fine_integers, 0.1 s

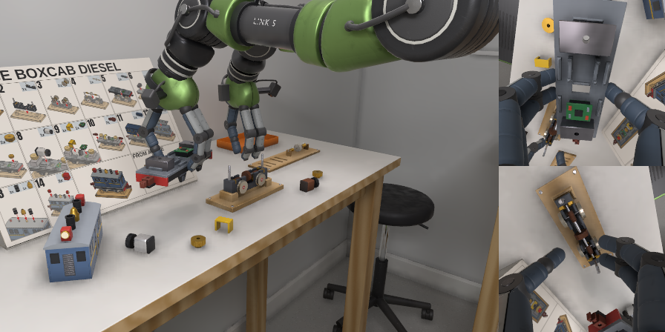R 560 9 102, -7 -1 -100, -92 38 6, 38, tips 0 -28 146, 12 27 147, -12 27 146. L 561 191 125, -4 -1 -100, 96 28 -4, 49, tips 0 33 145, 12 -34 147, -12 -34 146. Base. Camera 26 689 351, 58 -76 -31, -79 -61 2
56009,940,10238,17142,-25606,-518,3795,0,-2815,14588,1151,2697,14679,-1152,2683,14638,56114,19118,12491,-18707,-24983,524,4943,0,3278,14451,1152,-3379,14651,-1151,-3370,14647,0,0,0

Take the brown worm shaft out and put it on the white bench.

55969,903,9555,17141,-25607,-517,3999,0,-3211,14590,1151,3098,14682,-1151,3089,14635,56091,19081,12609,-18706,-24982,520,3480,0,218,13357,1152,-692,13858,-1152,-682,13942,-13,2,-1
